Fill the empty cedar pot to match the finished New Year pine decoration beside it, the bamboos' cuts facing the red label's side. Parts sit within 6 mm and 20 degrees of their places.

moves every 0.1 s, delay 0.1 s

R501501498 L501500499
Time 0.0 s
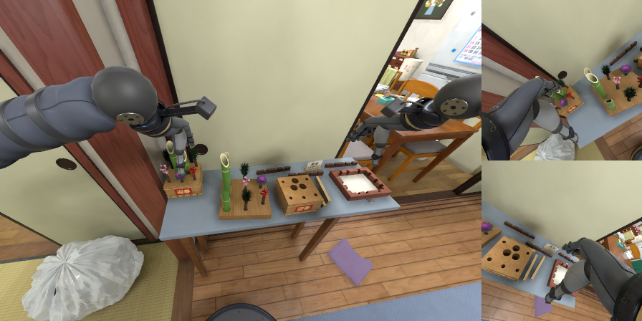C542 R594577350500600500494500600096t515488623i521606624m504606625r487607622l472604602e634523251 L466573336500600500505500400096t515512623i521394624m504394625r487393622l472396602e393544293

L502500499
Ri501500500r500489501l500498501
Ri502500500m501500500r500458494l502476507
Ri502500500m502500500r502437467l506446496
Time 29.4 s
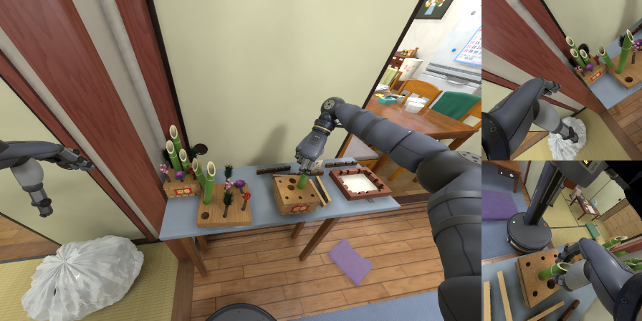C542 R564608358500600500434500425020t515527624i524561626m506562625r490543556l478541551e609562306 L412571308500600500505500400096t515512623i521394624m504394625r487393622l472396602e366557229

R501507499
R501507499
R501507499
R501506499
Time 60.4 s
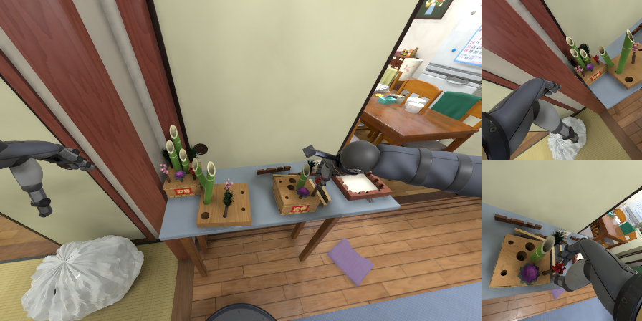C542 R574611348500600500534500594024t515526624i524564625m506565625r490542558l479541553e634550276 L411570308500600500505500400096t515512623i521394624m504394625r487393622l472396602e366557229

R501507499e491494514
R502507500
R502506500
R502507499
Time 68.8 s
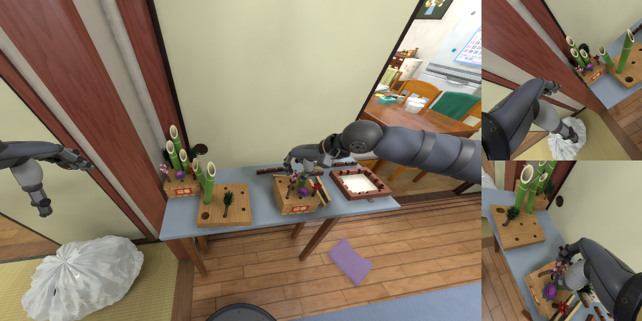C542 R548601345500600500435500576024t515528624i524565625m506567625r490541558l478541553e633549279 L412571308500600500505500400096t515512623i521394624m504394625r487393622l472396602e366557229

hold
R502502499
R503504500
R503506500
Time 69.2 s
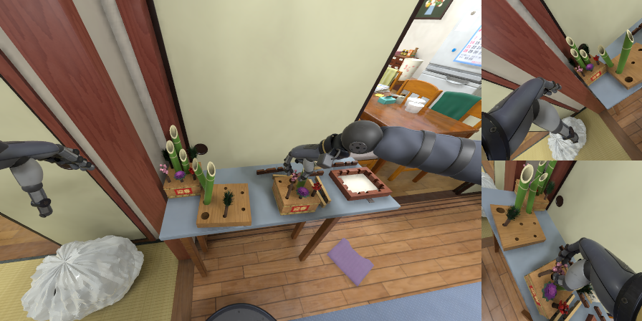C542 R548601345500600500435500576024t515528624i524565625m506567625r490541558l478541553e633549279 L412571308500600500505500400096t515512623i521394624m504394625r487393622l472396602e366557229

R502506500
R502507499
R501507499
R501507499
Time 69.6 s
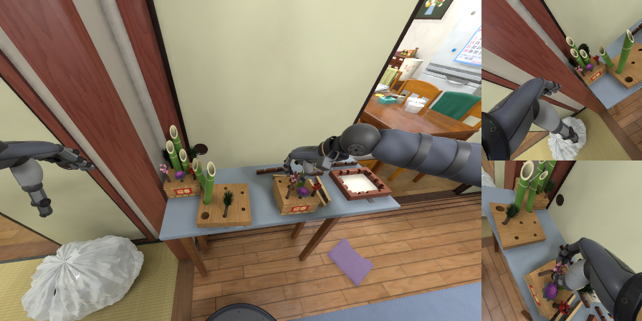C542 R549603346500600500435500576024t515528624i524565625m506567625r490541558l478541553e633550279 L412571308500600500505500400096t515512623i521394624m504394625r487393622l472396602e366557229

R501506499
R502506499
R502507499
R502507499
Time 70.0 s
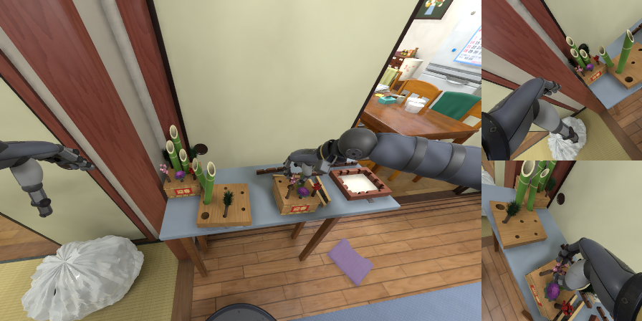C542 R548606346500600500435500576024t515528624i524565625m506567625r490541558l478541553e633551279 L411571308500600500505500400096t515512623i521394624m504394625r487393622l472396602e366557229

R502507499
R501506499
R501506499
R501506499
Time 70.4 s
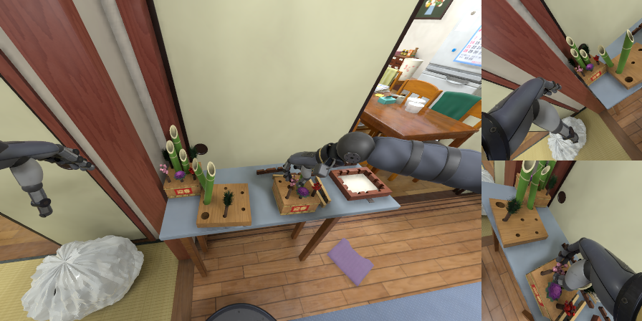C542 R548608346500600500435500576024t515528624i524565625m506567625r490541558l478541553e633552280 L411571308500600500505500400096t515512623i521394624m504394625r487393622l472396602e366557229

R502507499
R502507499
R502507499
R501506499
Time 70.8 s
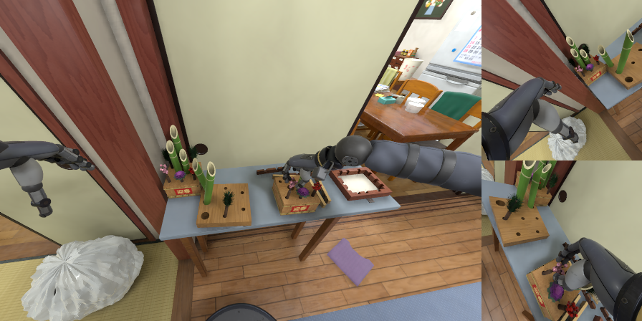C542 R549611345500600500435500576024t515528624i524565625m506567625r490541558l478541553e633552280 L412571308500600500505500400096t515512623i521394624m504394625r487393622l472396602e366557229

R501506499
hold
R502503500
hold
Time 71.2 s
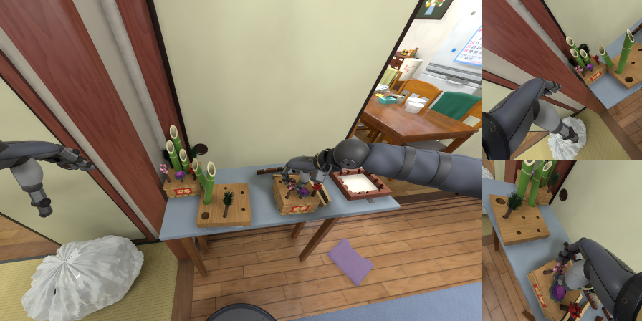C542 R548613345500600500435500576024t515528624i524565625m506567625r490541558l478541553e632553280 L412571308500600500505500400096t515512623i521394624m504394625r487393622l472396602e366557229

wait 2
Rt500502500i500499500m500499500
Rt500499500i500501500m500501500
Rt500498500i500502500m500502500
Rt500497500i500503500m500503500
Rt500496500i500504500m500504500
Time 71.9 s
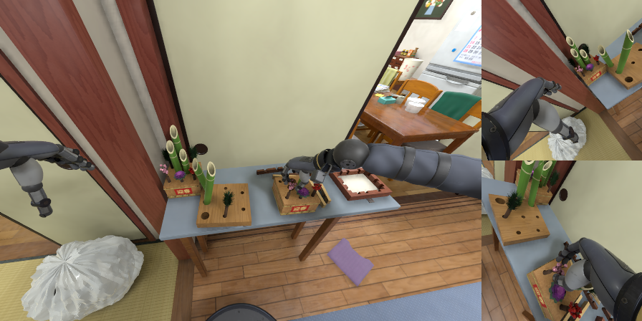C542 R549613346500600500435500576027t515526624i524567625m506569625r490541558l478541553e632553280 L412571308500600500505500400096t515512623i521394624m504394625r487393622l472396602e366557229

Rt500492500i500508500m500507500r500500502l500500502
Ri500507500l501498503
Rl500499503
Rr500500502
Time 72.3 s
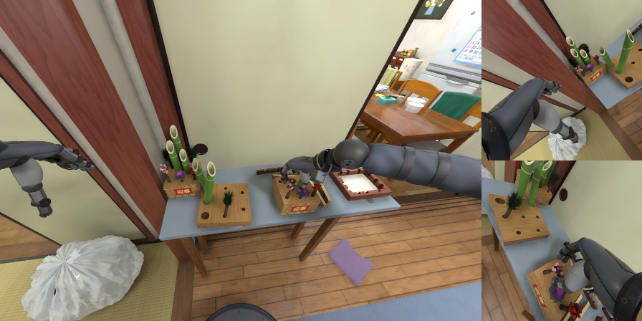C542 R549613346500600500435500576042t514518624i524575625m506576625r490541560l478540555e632553280 L412571308500600500505500400096t515512623i521394624m504394625r487393622l472396602e366557229

R501500499l500500502
R501495499r500500502
R501488499r500500502l501500502e494490509
R499476499r500500502e492484510
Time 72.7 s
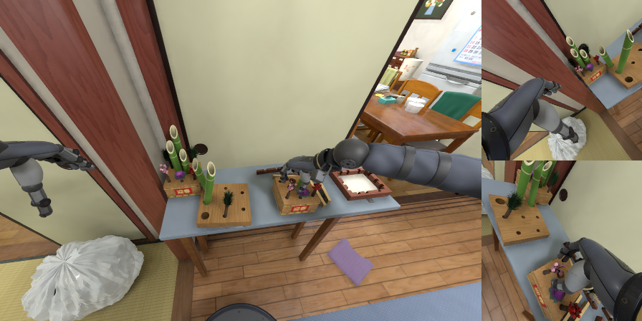C542 R548611346500600500435500576044t514517624i524576625m506576625r490541562l478540558e632552280 L412571308500600500505500400096t515512623i521394624m504394625r487393622l472396602e366557229

R494465500501501500500r500500502
R481460502501502499500r500500502l500500501
R468461504501503498500
R457466507501503498500r500499501
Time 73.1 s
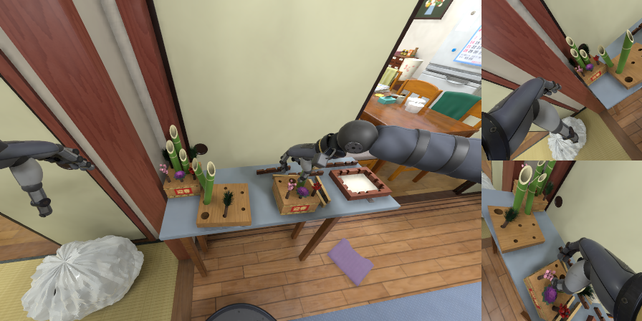C542 R542596347501600501437500578044t514517624i524576625m506576625r490541565l478540559e627544285 L411570309500600500505500400096t515512623i521394624m504394625r487393622l472396602e366557229

R451472508501504497500l501499500e451467545
R448478508501505497500r500499501e444467544
R447482508502505497500e439471540
R446487508502504498500e435476536
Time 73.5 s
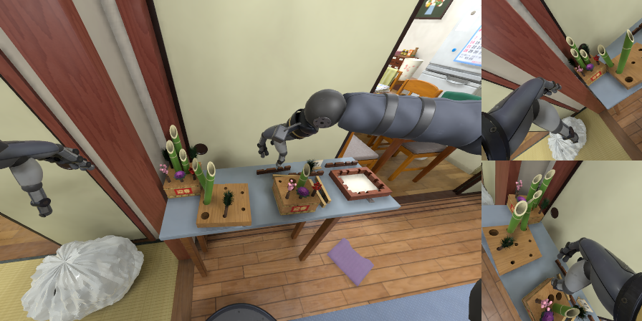C542 R521584350505600502442502582044t514517624i524576625m506576625r490540566l479539559e609533301 L412571308500600500505500400096t515512623i521394624m504394625r487393622l472396602e366557229

R446489508502504498500e431478531
R445492508501505497500
R445496507501505497500
R444501507502505498500
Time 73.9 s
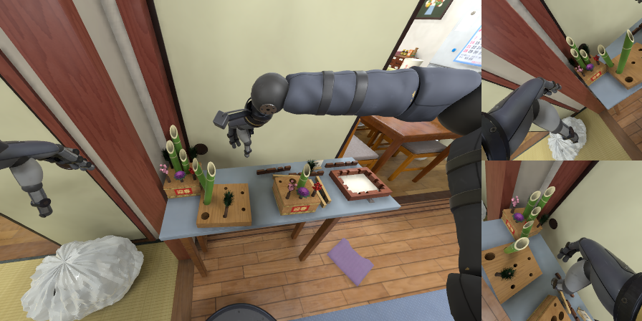C542 R497580355510599503448503586044t514517624i524576625m506576625r490540566l479539559e583525311 L412571308500600500505500400096t515512623i521394624m504394625r487393622l472396602e366557229

R444504508502505498500e422499512
R446510508502504497500e421504507
R448516508502504497500e422515505
R456523506501503498500e433530506
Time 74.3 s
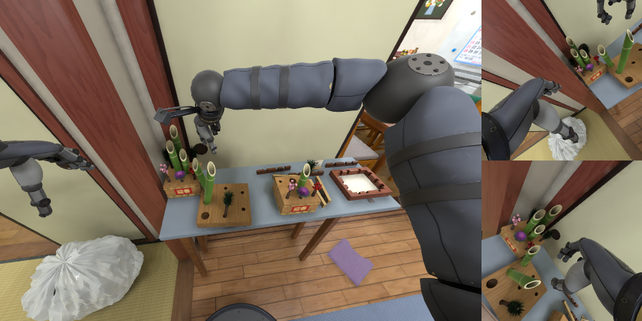C542 R472582359515599504454503589044t514517624i524576625m506576625r490540566l479539559e556527315 L412570308500600500505500400096t515512623i521394624m504394625r487393622l472396602e367557229

R468528505501502499500e447539506
R483528503501502500500e464539505
R494522500501501500500e476532503
R501513499
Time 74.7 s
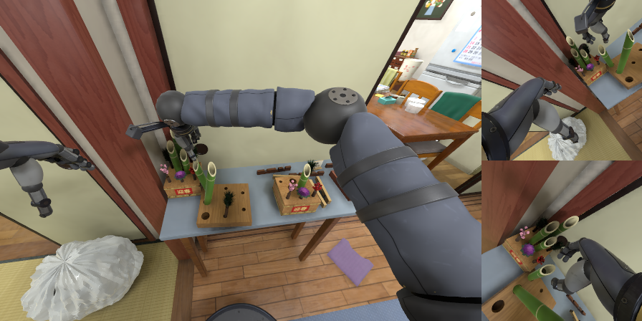C542 R460593361517598504458504591044t515517624i524576625m506576625r490540566l479539559e545541317 L412571308500600500505500400096t515512623i521394624m504394625r487393622l472396602e367557229

R502505498
hold
hold
R503511500t500502500i500498500m500499500e488515500
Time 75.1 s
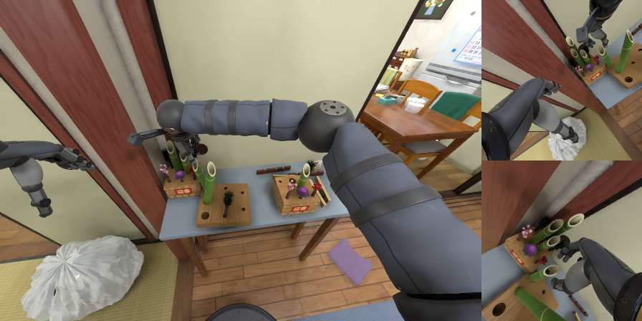C542 R459595361517598504458503591044t515517624i524576625m506576625r490540566l479539559e544542318 L412570308500600500505500400096t515512623i521394624m504394625r487393622l472396602e366557229

R505521500t500505500i500495500m500495500e492525502
R507529500e492534503
R507530500t500505500i500495500m500495500e494530501
R506525499t500504500i500495500m500495500e493521499
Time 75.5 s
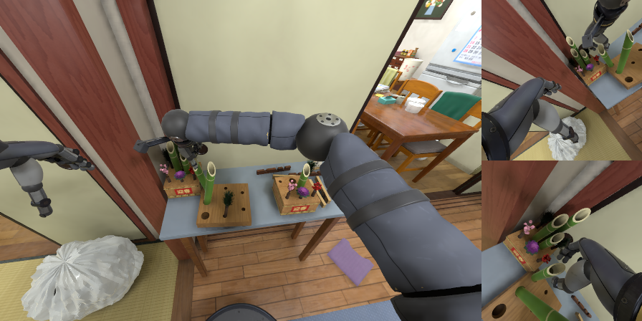C542 R460604362517598504458503591035t515522624i524571625m506572625r490540566l479539559e546554320 L412571308500600500505500400096t515512623i521394624m504394625r487393622l472396602e366557229

R505515499t500504500i500495500m500495500e490511498 Le500500496
R503507499t500504500i500495500m500495500
Rt500504500i500495500m500495500
Rt500505500i499495500m500495500
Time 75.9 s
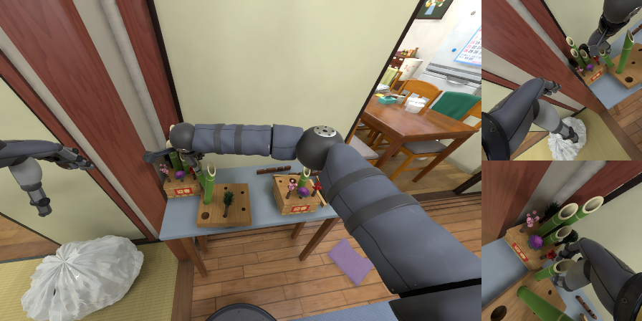C542 R462610362517598504458503591026t515526624i524566625m506566625r490540566l479539559e547556320 L412570308500600500505500400096t515512623i521394624m504394625r487393622l472396602e367557229

Rt501500500i499499500m500495500
Rt501507498i499497499m500498499r500500499
Rt501515496i499494498m500496498r500500497l500501498
Rt501521493i499491497m499494496l501500497
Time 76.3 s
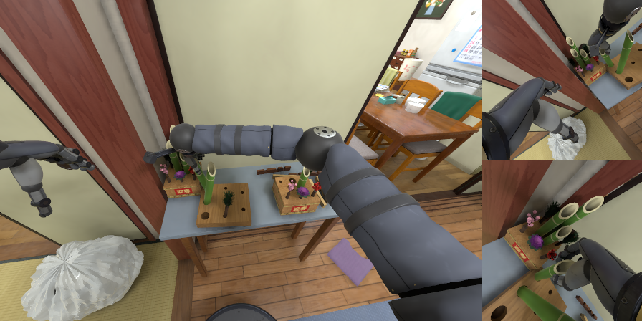C542 R462610362517598504458503591022t515526625i524563625m506563626r490540566l479539559e547556320 L412570308500600500505500400096t515512623i521394624m504394625r487393622l472396602e366557229

R501500498t501519494m499492496r500500497l501500497
R501495498t502519495i499490497m499491497r500500497l501501498
R500488498t502518495m500491497r500500497l500500498
R499483497i498490497r500500497l500500498
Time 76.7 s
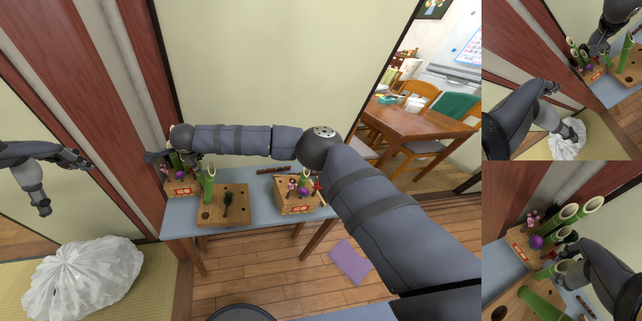C542 R461608362517598504458503591020t514529624i524563625m506564625r490540562l479540556e547555320 L412570308500600500505500400096t515512623i521394624m504394625r487393622l472396602e366557229

R498480497
R501479498r500501497l500501498
R505479499
R516473499500497501500
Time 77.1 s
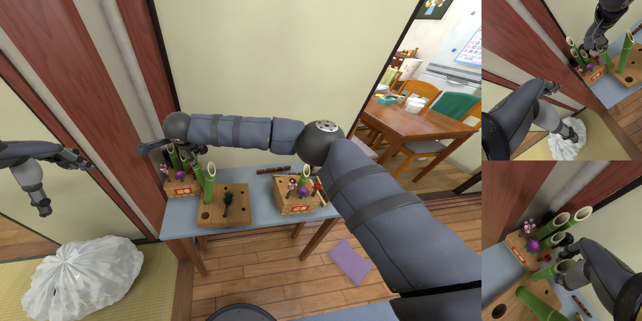C542 R461600361517598505458503590020t514529624i524563625m506563625r490540559l479540553e547551320 L412570308500600500505500400096t515512623i521394624m504394625r487393622l472396602e367557229

R529466498500495502500r500501498l500501498e520482501
R544467497499493502500e536484501
R554471496499491503500e545491500
R560478496499489503500r500502499l500501499e550497497
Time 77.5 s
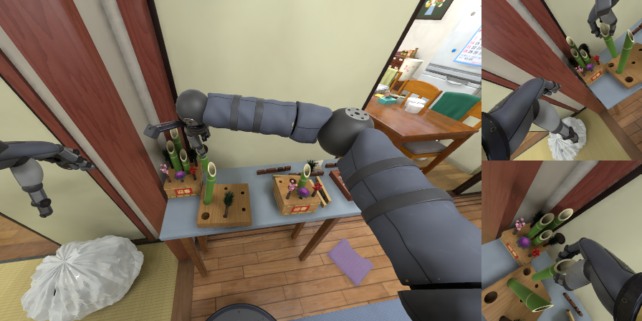C542 R474586361514599505450502587020t514529624i524563625m506563625r490541556l478541551e567546320 L412571308500600500505500400096t515512623i521394624m504394625r487393622l472396602e367557229

R561482497498489503500e550500493
R562487497498489503500e550505489
R563492497498488502500e549507485
R563495498498488502500e545508482
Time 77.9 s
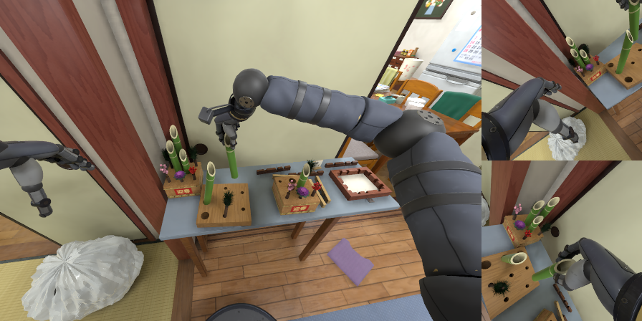C542 R500579360509599506436501577020t514529624i524563625m506563625r490543556l478542550e594548314 L411570308500600500505500400096t515512623i521394624m504394625r487393622l472396602e366557229

R563496498497489503500e542509479
R563499497497489503500
R563502497498488503500
R563506497498488502500
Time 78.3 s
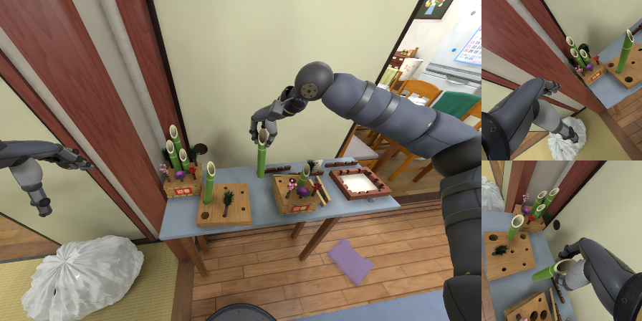C542 R526577359504600504424500565020t514529624i524563625m506563625r490543556l478542550e616554300 L411570309500600500505500400096t515512623i521394624m504394625r487393622l472396602e366557229

R562510497497489502500
R554516497497490502500
R543521498498492501500e511507488
R525520499499495500500
